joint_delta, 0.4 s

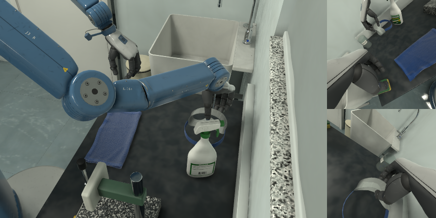R joints 32 36 -32 62 62 -54 -39, 804 -432 944, -7 -10 -99, 79 60 -12, 35, tips 21 37 176, 30 94 179, 6 94 177, -18 87 173, -39 91 155. L joints 56 26 -94 100 38 -55 40, 584 -52 983, -12 12 -99, -68 71 17, 36, tips 22 -38 177, 30 -95 178, 6 -95 178, -18 -95 173, -39 -98 155. Torso joints 712. Camera 184 -1111 1775, 37 64 -67, 86 -51 0

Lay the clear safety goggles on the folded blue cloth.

R418539501657452498610485t501517496i499487497m500496499r500498499l500500500 L500500500500500500500499t500500500m500500500r500500500
